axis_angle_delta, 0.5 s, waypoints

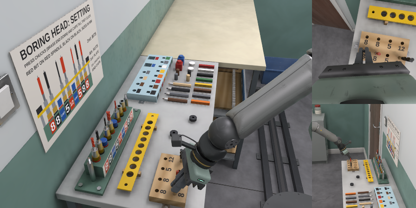R 590 379 879, 48 13 -87, 26 -97 0, 6. Base. Camera 527 861 1515, 19 -79 -59, -97 -22 -2

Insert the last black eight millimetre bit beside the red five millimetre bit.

position: 0.1 -0.1 3.6; gripper: 0.0
base: 0.0 0.0 0.0
